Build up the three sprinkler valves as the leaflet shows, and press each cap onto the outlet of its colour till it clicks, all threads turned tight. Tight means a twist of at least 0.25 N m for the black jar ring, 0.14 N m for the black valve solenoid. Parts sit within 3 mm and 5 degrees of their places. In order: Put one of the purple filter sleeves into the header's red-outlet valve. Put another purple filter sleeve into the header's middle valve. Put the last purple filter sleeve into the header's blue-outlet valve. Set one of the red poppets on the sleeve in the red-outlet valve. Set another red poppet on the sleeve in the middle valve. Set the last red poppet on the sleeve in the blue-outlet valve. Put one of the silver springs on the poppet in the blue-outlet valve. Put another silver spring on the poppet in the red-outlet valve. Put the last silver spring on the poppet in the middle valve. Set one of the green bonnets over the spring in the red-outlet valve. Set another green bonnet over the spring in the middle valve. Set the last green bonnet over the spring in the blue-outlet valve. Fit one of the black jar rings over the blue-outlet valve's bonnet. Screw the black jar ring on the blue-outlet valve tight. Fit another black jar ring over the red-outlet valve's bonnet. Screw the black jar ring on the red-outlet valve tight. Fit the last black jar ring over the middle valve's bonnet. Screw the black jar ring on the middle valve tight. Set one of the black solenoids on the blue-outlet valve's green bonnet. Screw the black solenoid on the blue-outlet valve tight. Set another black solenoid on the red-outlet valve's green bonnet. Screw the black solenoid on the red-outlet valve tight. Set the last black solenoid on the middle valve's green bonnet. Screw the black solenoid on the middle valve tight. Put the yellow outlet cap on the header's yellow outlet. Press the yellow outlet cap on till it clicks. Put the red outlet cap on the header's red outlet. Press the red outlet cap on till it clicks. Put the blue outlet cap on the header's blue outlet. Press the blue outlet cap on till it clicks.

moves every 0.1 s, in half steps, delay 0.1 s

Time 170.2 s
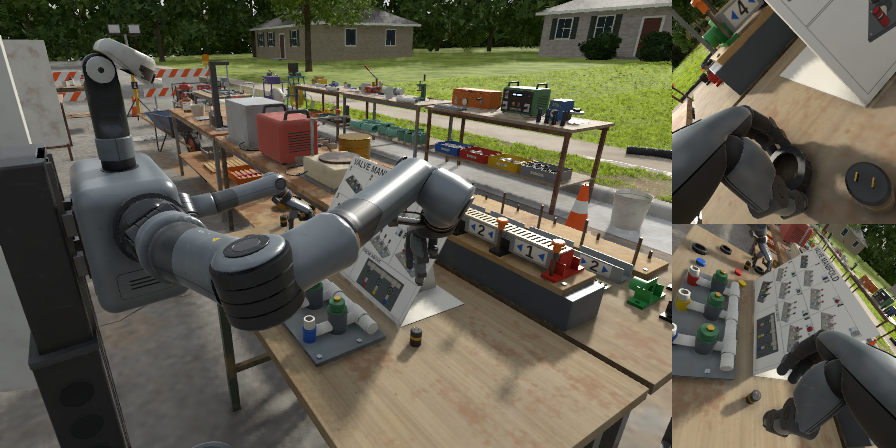C522 R541601436499600500499500600046t517516624i526578625m506578625r487540567e479558352 L465661617499600499403499477054t517491624i526421625m506420625r487460567e375615555

Lt502473496i499509499m500509497r500500497
Lt502472495i499512498m500512497
L500486500t502473495i499515498m500515497r500500497
L500462498r500500497
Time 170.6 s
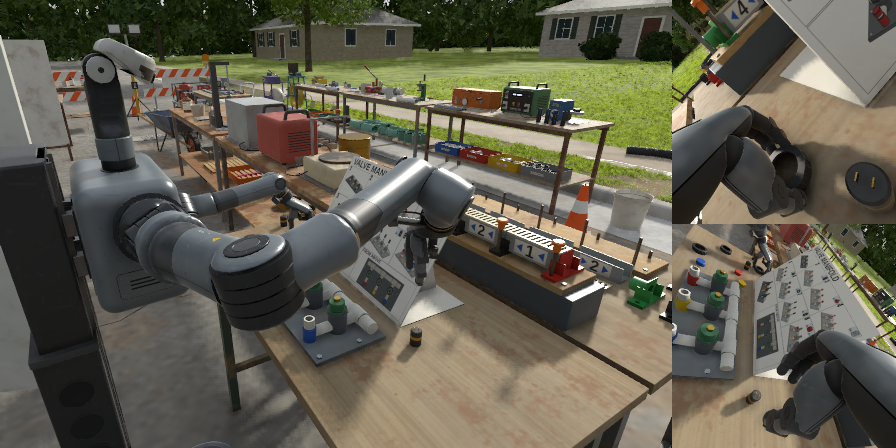C522 R541601436499600500499500600046t517516624i526578625m506578625r487540567e479558352 L465660617499600499403499477051t517487623i527420625m506420624r487460564e375615555

L499440486500498500500
L499424464t502473495r500500497
L501424439500496500500
L503438418500494500500
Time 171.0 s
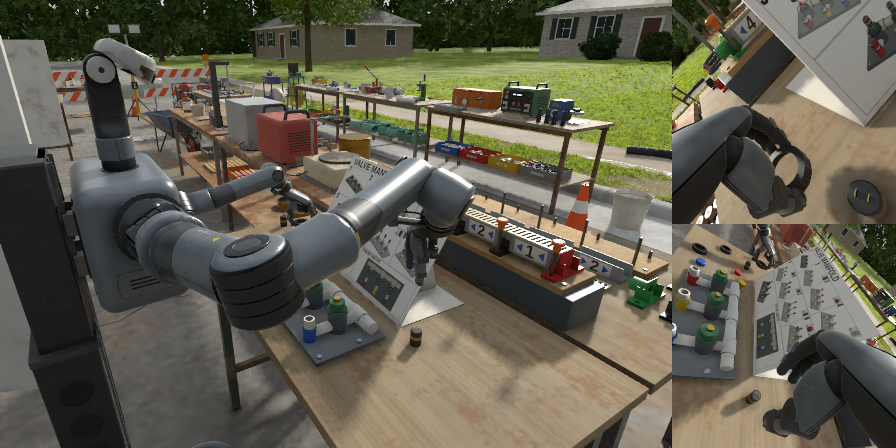C522 R541601436499600500499500600046t517516624i526578625m506578625r487540567e479558352 L465646612499600500403499476051t517488623i526421625m506421625r487460560e371614556

L502456404500492500500t502472495r500499498
L502468396498492500500
L504476393498490502500
L504482391498490502500r500499498
